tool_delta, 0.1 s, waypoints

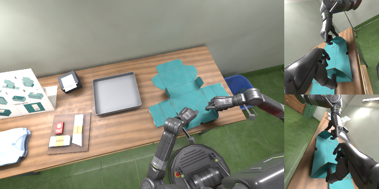R 398 852 297, -26 97 0, -97 -26 0, 34, tips 13 11 109, 16 77 107, 6 44 75, -10 41 67, -21 39 60. L 256 852 248, 19 97 17, -75 25 -61, 34, tips 13 -11 109, 16 -78 108, 6 -43 75, -10 -41 67, -21 -39 59. Base. Camera 910, -2 90 43, 100 3 0

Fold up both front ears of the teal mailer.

R509515533491499501493t503506496m500500500r500499499l500500499 L510484533509500499493t504493496i500500500m500499500r500501498l501500501 B500500500
